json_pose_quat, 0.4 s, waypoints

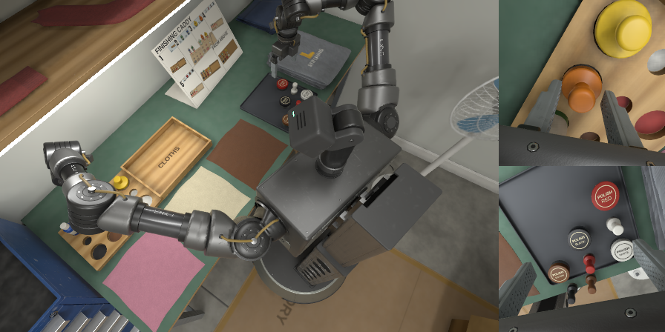R 512 -281 196, 0 0 -100, 10 -100 0, 110. L 597 562 58, 0 -1 -100, -83 -56 0, 46. Base. Camera -48 349 958, 37 -27 -89, -65 -76 -4
{"right": {"position": [0.512, -0.281, 0.196], "rotation": [0.000, 0.999, 0.048, -0.002], "gripper": 0.110}, "left": {"position": [0.597, 0.562, 0.058], "rotation": [0.003, 0.882, -0.471, 0.002], "gripper": 0.046}, "base": [0.000, 0.000, 0.000]}

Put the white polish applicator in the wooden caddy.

{"left": {"position": [0.596, 0.558, 0.094], "rotation": [0.001, 0.879, -0.476, -0.002]}}
